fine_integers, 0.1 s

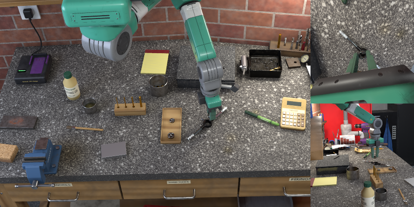R 318 46 58, 3 1 -100, 22 -97 -1, 24. Base. Camera 248 -1108 1372, -8 68 -73, 100 3 -8
31755,4627,5822,-31097,-3525,-427,2383,0,0,0

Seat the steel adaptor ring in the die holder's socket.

30841,4325,4607,-30870,-3508,-2452,695,22,3,0
